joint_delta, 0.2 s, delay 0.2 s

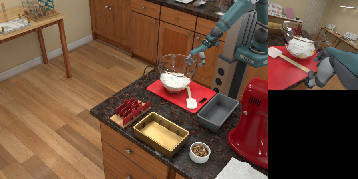R joints 101 14 122 2 33, -10 -528 1026, 29 -21 -93, -60 -80 0, 22, tips 16 21 106, 17 73 107, 6 43 74. Torso joints 642. Base. Camera 968 -1634 1915, -66 45 -60, 55 83 1

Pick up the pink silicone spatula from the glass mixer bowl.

R499569507421501501t500500500i500500500m500500500 B500500500
